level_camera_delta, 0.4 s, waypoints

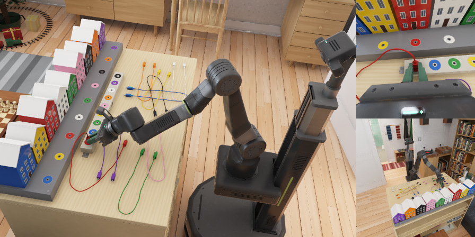R -269 1048 922, -74 67 10, 14 0 99, 12. Base. Camera 1962, 5 70 71, 100 -7 0

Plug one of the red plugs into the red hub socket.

R500499500500501500512 B500500500
